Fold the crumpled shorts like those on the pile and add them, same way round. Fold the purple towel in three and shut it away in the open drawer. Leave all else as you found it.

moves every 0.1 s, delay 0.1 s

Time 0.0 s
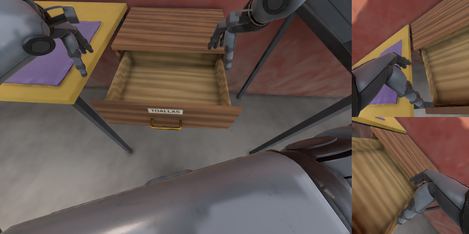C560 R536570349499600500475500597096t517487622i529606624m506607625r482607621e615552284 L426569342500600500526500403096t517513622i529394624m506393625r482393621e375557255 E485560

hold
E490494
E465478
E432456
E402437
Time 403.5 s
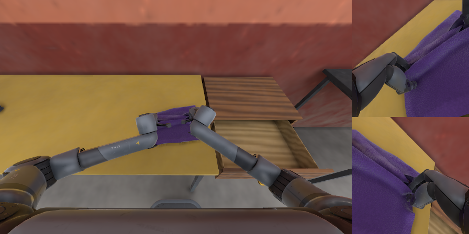C553 R523655359500600502493498600002t518543620i525560624m506563624r486558621e584612266 L470656349500600501515501401020t517471623i525435624m506434624r486433621e398599273 E500553

L500504500t500491498i500503499m500501500
Lt501485496i500506498m500503499
Lt501487496i499507498r500502500
Lt502484494i499509497m500505498
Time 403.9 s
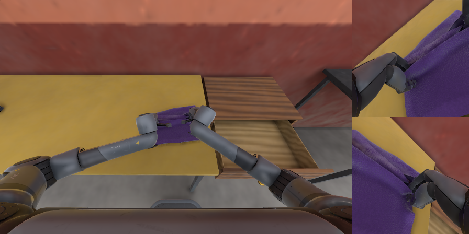C553 R523655359500600502493498600002t518542620i525560624m506563623r486558621e584612265 L470656349500600501515501401011t517464622i525438623m506435624r486438621e398599273 E500553

Lt502483493i499510497m500505499
Lt503482493i499511497m500505499r500501500
L500503500t503483492i499511496m500505499r500501500
L500504500t503482492i499512496m500506499r500502500
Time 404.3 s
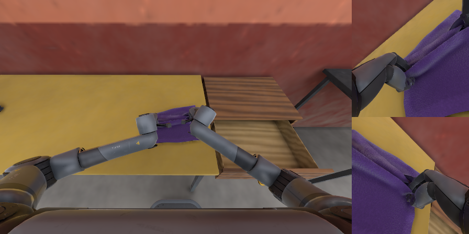C553 R523655359500600502493498600002t518543620i525560624m506563623r486558621e584612265 L470656349500600501515501401002t517458620i525440623m506439623r486440621e399599273 E500553

Li499513496r500502500
Lt503481491m500506498r500502500
Lt503480491i499514495m500507498r500502500
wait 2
Lr500501500
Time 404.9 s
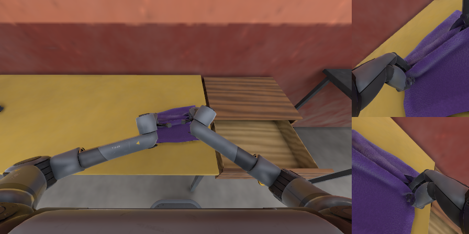C553 R523655359500600502493498600002t518543620i525560624m506563623r486558621e584612265 L470656350500600501515501401001t517458621i525441624m506440624r487443621e399599273 E500553

Li499514495
hold
Lt503479491
Lt503479490m500507497
L500504499i499515494r500501500
Lt503479490
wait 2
R501502499 L500502500
R501500499 L500500501
R501497500 L500497501499501500500
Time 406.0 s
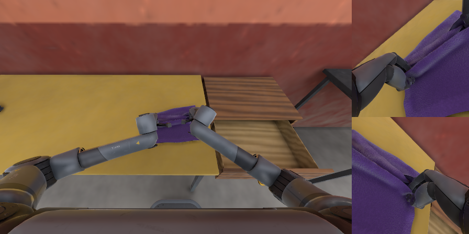C553 R523655359500600502493498600002t518543620i525560624m506562623r486558621e584612265 L470656349500600500515500401001t517458621i525440624m506440624r487444621e398599273 E500553

R500494500499500500500 L500495502
R500491500499500500500 L500492502500501500500
R501489500m500493498 L500491502
R501488500499501500500 L499490502500502500500
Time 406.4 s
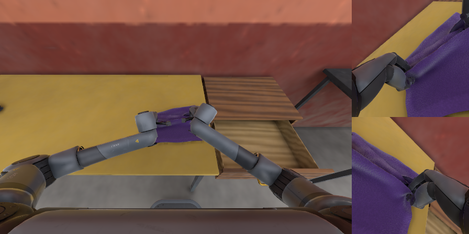C553 R523652358500600501493499600001t518543620i525560624m506561623r486558621e585612266 L470654350500600500514500401001t517457621i525440624m506440624r487444621e398599273 E500553

R500488500i499486495r500499500 L499489503
R500487501499500499500m500493497 L500487503500502500500
R501485501499500499500 L501487503500502501500
R501484501t503520491 L500486503499502501500
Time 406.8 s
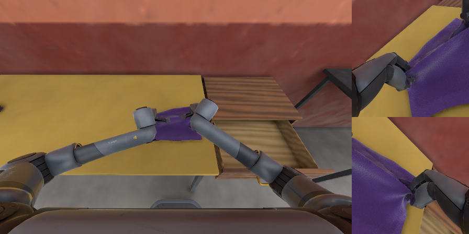C553 R523647359500600499493501600001t517542620i525560624m506561624r487557621e585611267 L470649351500600500511500401001t517457621i525440624m506440624r487444621e397597274 E500553

R501483501i499486495 L500485504
R500482500500501500500 L500483505500501500500
R500482500m500492498 L500483505500502500500
R500482501i499485495 L500483504e497491506
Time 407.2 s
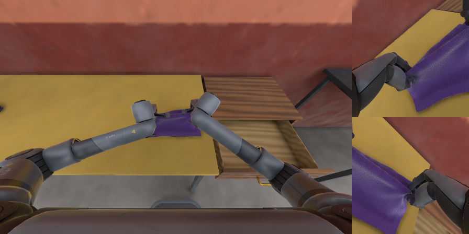C553 R523639359500600499494501600001t518543621i525560624m506561624r487557621e585610269 L470642353499600499509499400001t517457621i525440624m506440624r487444621e397595276 E500553

R501481502i499485494m500492497r500499500 L500482505500501500500e497491506
R501481501500501500500t503521490i499484494m500492497 L500482505500501500500e498492506
R500482501 L501483505500501500500
R500482501 L500482505500502500500
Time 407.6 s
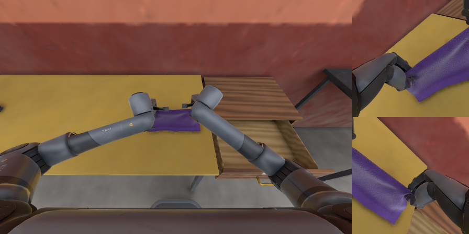C553 R524631359500600499495501600001t517542621i525560624m506561624r487556621e585608272 L470635355499600499507499400001t517457621i525440624m506440624r487444621e396591279 E500553

R500482502 L500482505
R500481502500501500500 L500482505500501500500
R501481501e501493509 L501481505
R501481501 L500482505500501500500
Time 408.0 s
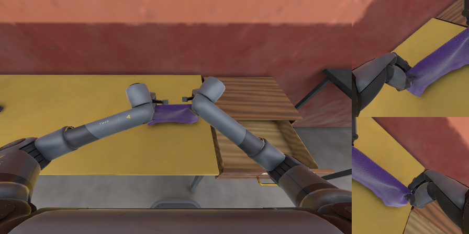C553 R524623360500600499496501600001t517542621i525560624m506561624r487556621e584607275 L470627357499600499505499400001t517457621i525440624m506440623r487444621e396589281 E500553

R501482502 L500482505500502500500
R500482502499501500500 L500482504
R500482502 L500482504500501500500
R500481502 L500481504
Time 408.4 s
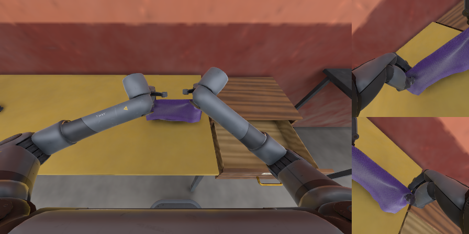C553 R524615361500600498497502600001t517542621i525560624m506561624r487556621e584604278 L470619359499600499503499400001t518457621i525440624m506440623r487444621e396586284 E500553

R500481501 L501482503500501500500
R500481501501501500500 L501482503
R500482502 L500481503500501500500e499490506
R500482502 L500482503
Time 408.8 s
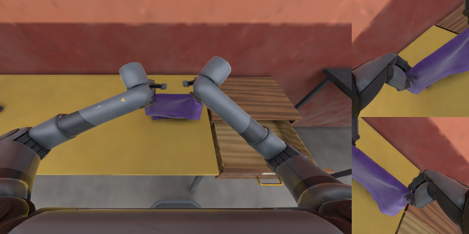C553 R524607361500600499498501600001t517542621i525560624m506561624r487556621e583602282 L470611361500600499502499400000t518457621i525440624m506440623r487444621e396583286 E500553

R500481502 L500482504
R500481502500501500500 L500482503
R500481502 L500481503500501500500
R501482502 L500482502
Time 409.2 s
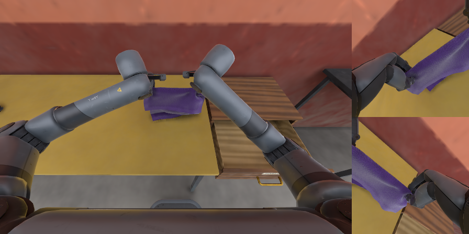C553 R524599362500600499499501600001t517542621i525560624m506561624r487556621e581599286 L470603362500600499501499400000t518457621i525440624m506440623r487444621e397579289 E500553

R500481502 L500481503
R500482502499501500500 L501482503
R500483502 L500483502500501500500
R501484502 L500484502
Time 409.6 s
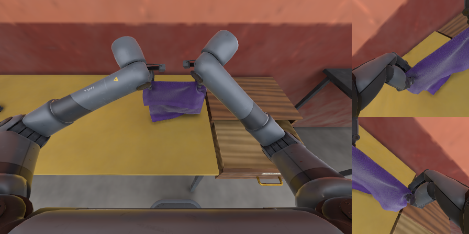C553 R524592363500600498500502600001t517542621i525560624m506561624r487556621e580596290 L470595364500600499501499400000t518457621i525440624m506440623r487444621e398577291 E500553

R500484501 L500484502
R500485501 L500485502
R500487502501501500500 L500487501
R500488502 L500489501500501500500
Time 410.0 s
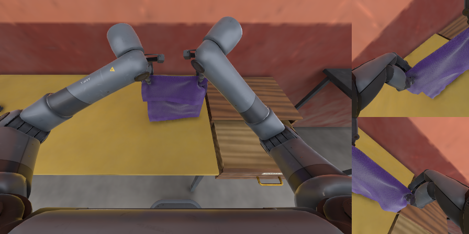C553 R524585364500600499500501600001t517542621i525560624m506561624r487556621e578593293 L470589365500600499500499400000t518457621i525440624m506440623r487444621e399574293 E500553

R500489501 L500489501
R500491501 L500490501
R500492501 L501491501
R500492501 L500493501
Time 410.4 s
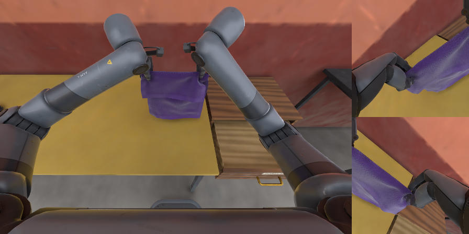C553 R524581365500600499501501600001t517542621i525560624m506561624r487556621e577591295 L470585365500600499499499400000t518457621i525440624m506440623r487444621e399572295 E500553

R500494500 L500494500
R500496500
hold
L500500500
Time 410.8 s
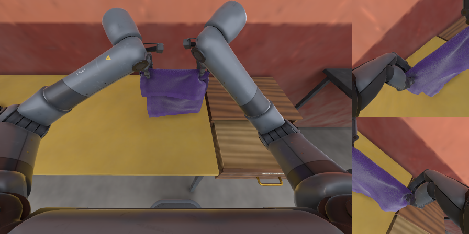C553 R524579365500600499501501600001t517542621i525560624m506561624r487556621e576589296 L470582365500600499499499400000t518457621i525440624m506440623r487444621e400571295 E500553

hold
hold
hold
hold
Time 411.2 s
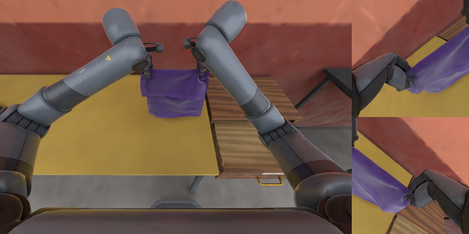C553 R524579365500600499501501600001t517542621i525560624m506561624r487556621e576589297 L470583365500600499499499400000t518457621i525440624m506440623r487444621e400571295 E500553

hold
hold
hold
hold
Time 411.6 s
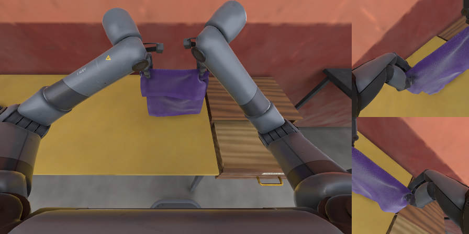C553 R524579365500600499501501600001t517542621i525560624m506561624r487556621e576589297 L470583365500600499499499400000t518457621i525440624m506440623r487444621e400571295 E500553

hold
hold
hold
hold
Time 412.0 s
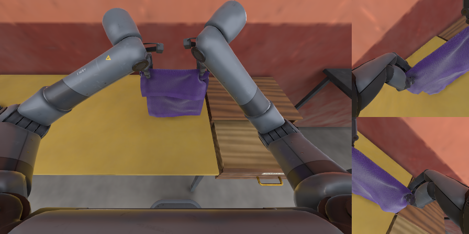C553 R524579365500600499501501600001t517542621i525560624m506561624r487556621e576589297 L470583365500600499499499400000t518457621i525440624m506440623r487444621e400571295 E500553

hold
hold
hold
hold
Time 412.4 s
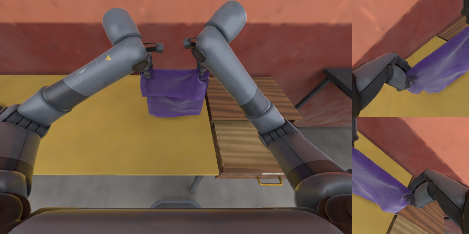C553 R524579365500600499501501600001t517542621i525560624m506561624r487556621e576589297 L470583365500600499499499400000t518457621i525440624m506440623r487444621e400571295 E500553

hold
hold
hold
hold
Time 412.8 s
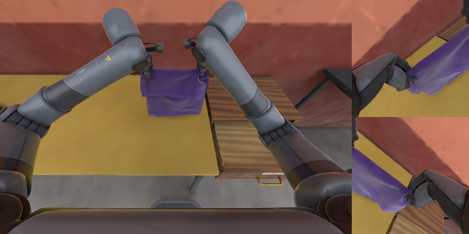C553 R524579365500600499501501600001t517542621i525560624m506561624r487556621e576589297 L470583365500600499499499400000t518457621i525440624m506440623r487444621e400571295 E500553

hold
hold
hold
hold
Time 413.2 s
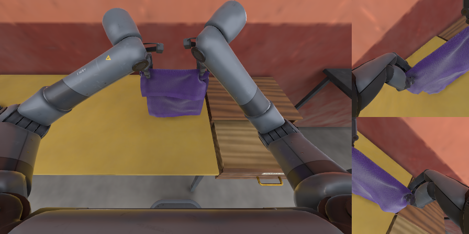C553 R524579365500600499501501600001t517542621i525560624m506561624r487556621e576589297 L470583365500600499499499400000t518457621i525440624m506440623r487444621e400571295 E500553

hold
hold
B500500498
B499500493
B498500486
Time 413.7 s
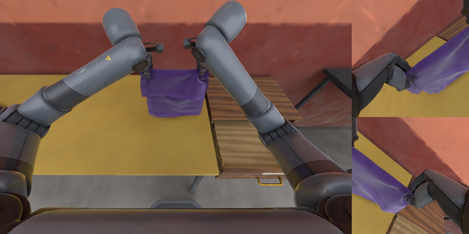C553 R524579365500600499501501600001t517542621i525560624m506561624r487556621e576589297 L470583365500600499499499400000t518457621i525440624m506440623r487444621e400571295 E500553

B497500478
L502499499 B497500471
R502500499 B496500465
R502500500500501500500 B495500459
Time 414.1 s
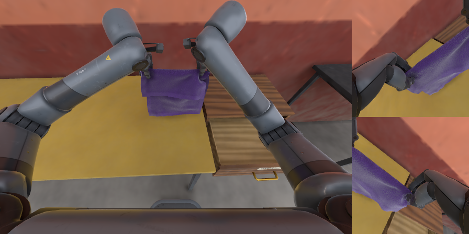C553 R524579365500600499501501600001t517542621i525560624m506561624r487556621e577589297 L470583365500600499499499400000t518457621i525440624m506440623r487444621e400571296 E500553

B494500454
Rr500499500 B494500448
L501499499501501500500 B493500443
R501500499 B492500437
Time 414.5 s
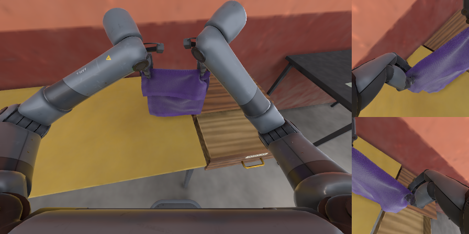C553 R525579365500600499502501600001t517542621i525560624m506561624r487556621e577589296 L470583365500600499499499400000t518457621i525440624m506440623r487444621e400571296 E500553

L501500500 B492501432
B491501428
B491501425
B490501422
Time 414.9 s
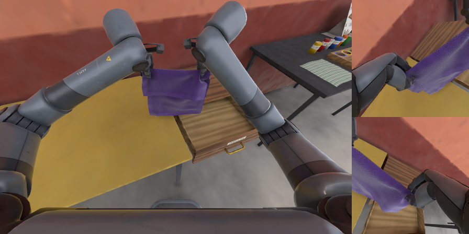C553 R525579365500600499502501600001t517542621i525559624m506561624r487555621e577589296 L471583365500600500498500400000t518457621i525440624m506441623r487444621e400571295 E500553

R500499499 B490501419
B490501417
L501499499 B490501416
B489501414
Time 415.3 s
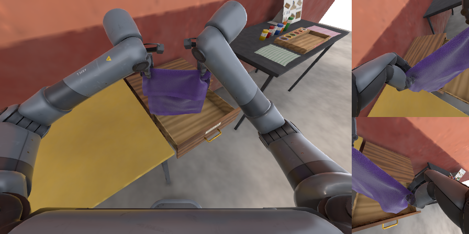C553 R525579365500600499501501600001t516542621i525559624m506561624r487555621e577589296 L471583365500600500498500400000t518457621i525440624m506441623r487444621e400571295 E500553

B489501414
B490501414
B490501415
Lm500507498 B490501417
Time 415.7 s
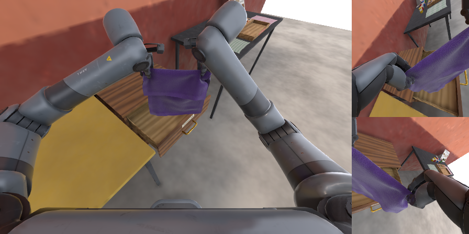C553 R525579365500600499501501600001t516542621i525559624m506561624r487555621e576589296 L471583365500600500498500400000t518457621i525440624m506441623r487444621e400571296 E500553

Rm500491496 B490501419
B490501421
Lt502479490i499516494r500501500 B491501424
B491501428
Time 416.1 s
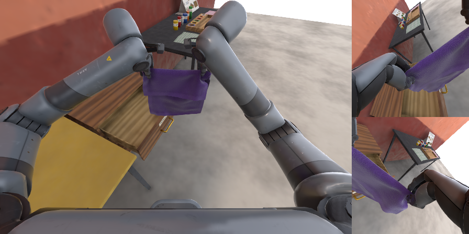C553 R525579365500600499501501600001t515542621i525559624m506561624r487555621e577589296 L471583365500600500498499400000t518457621i525440624m506442624r487444621e400571295 E500553

L499500500 B492501432
B492501437
Rt505522490 Lm500507497 B493501442
B493501446
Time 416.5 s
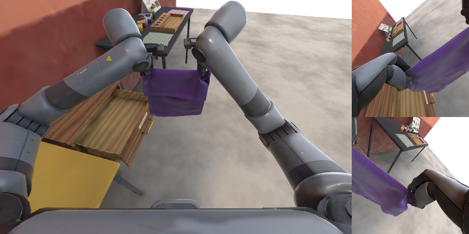C553 R525579365500600499501501600001t515542621i525559624m506561624r487555621e576589296 L471583366500600500498500400000t518457621i525440624m506442624r487445621e400571295 E500553

Lt502478490 B494501452
R499500500 L499500499 B495501458
Ri499485494 B496501464
L498500500i499517494r500501500 B496501470
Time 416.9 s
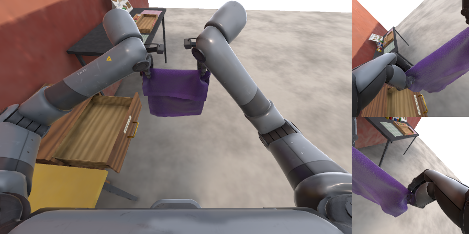C553 R525579365500600499501501600001t515543621i525559624m506561624r487555621e576589297 L471583365500600500498500400000t519457621i525440624m506442624r487445621e400571296 E500553

R499499500 B497501477
R499499500 Lt502478489i499518493 B498501484
R498499500 L499499500m500508497 B499501490
L498500500 B501501496
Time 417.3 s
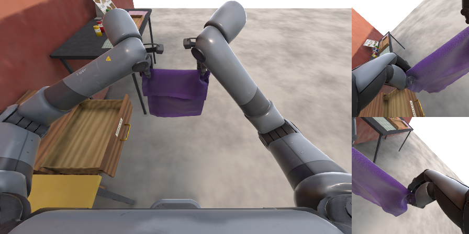C553 R525579365500600499501501600001t515542621i525559624m506561624r487555621e576589297 L470583365500600500498500400000t519457622i525440625m506442624r487446621e399571295 E500553

R499500500 B505501499
B511501500
B518501499
B525500497
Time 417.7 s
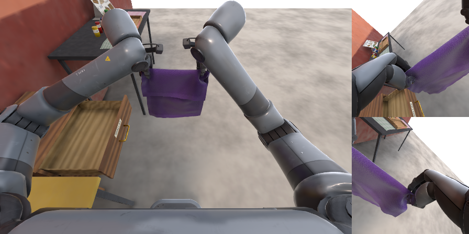C553 R524578365500600499501501600001t515543621i525559624m506561624r487555621e576589297 L470582366500600500498500400000t519457622i525440625m506442624r487446621e400571296 E500553

B532500494
B539500494
B544500495
B549500495
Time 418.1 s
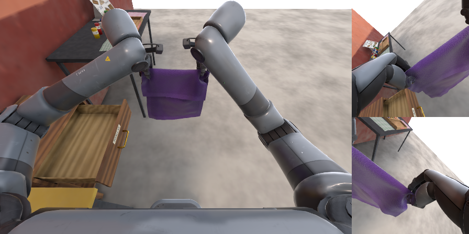C553 R524578365500600499501501600001t515543621i525559624m506561624r487555621e576589297 L470582365500600500498500400000t519457622i525440625m506442624r487446621e399571296 E500553

B554499495
B558499495
B562499496
B564499498
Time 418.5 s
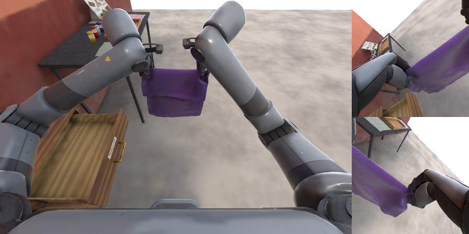C553 R524578365500600499501501600001t515543621i525559624m506561624r487555621e576589297 L470582365500600500498500400000t519457622i525440625m506442624r487446621e400571296 E500553

B567499498
B568499499
B569499500
B569499501
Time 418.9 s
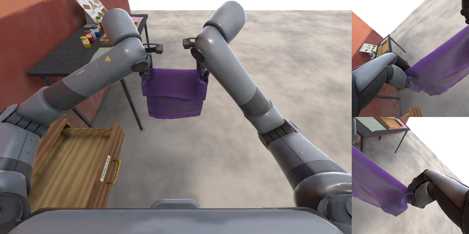C553 R524579365500600499501501600001t515543621i525559624m506561624r487555621e576589297 L470583365500600500498500400000t519457622i525440625m506442624r487446621e400571295 E500553

B569499501
B567499501
B565499502
B562500502
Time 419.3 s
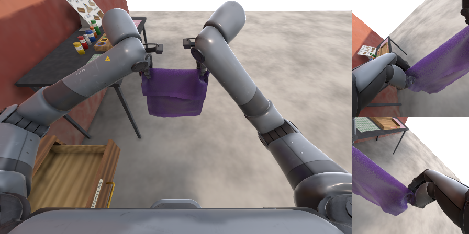C553 R524579365500600499501501600001t515542621i525559624m506561624r487555621e576589296 L470583365500600500498500400000t519457622i525440625m506442624r487446621e399571295 E500553

B558500503
B554500502
B550500501
B544500500
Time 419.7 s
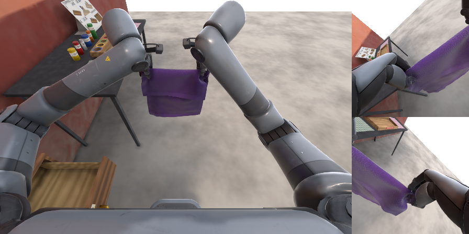C553 R524579365500600499501501600001t515542621i525559624m506561624r487555621e576589296 L470583365500600499498499400000t519457622i525440625m506442624r487446621e400571295 E500553

B538500500
B532500500
B526500500
B519500500
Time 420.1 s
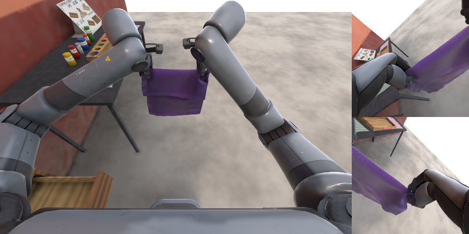C553 R524579365500600499501501600001t515542621i525559624m506561624r487555621e576589296 L470583365500600499498499400000t519457622i525440625m506442624r487446621e399571295 E500553

B512500500
B506500500
B501500503
B499500509
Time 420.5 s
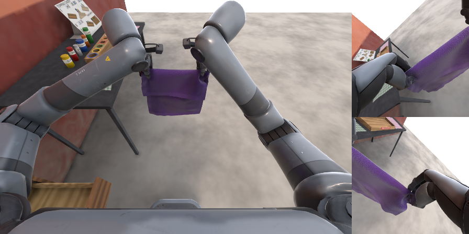C553 R524579365500600499501501600001t515542621i525559624m506561624r487555621e576589296 L470583365500600499498499400000t519457622i525440625m506442624r487446621e399571295 E500553

B500500517
B500500524
B500500530
L499500500500499500500 B500500536
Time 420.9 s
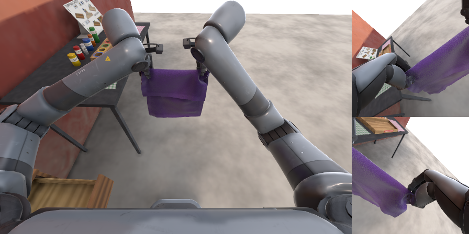C553 R524579365500600499501501600001t515543621i525559624m506561624r487555621e576589297 L470582365500600500498500400000t519457622i525440625m506442624r487446621e399571295 E500553

R499499499500499500500 L499499499 B500500542
L499499499 B500500548
B500500554
R499500500 B500500559
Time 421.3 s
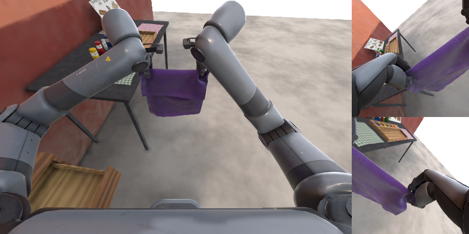C553 R524579365500600499501501600001t515542621i525559624m506561624r487555621e576589297 L470582365499600500499500400000t518457622i525440625m506442624r487446621e399571295 E500553

B500500563
L499500499 B500500568
R499499499 B500500572
B500500576
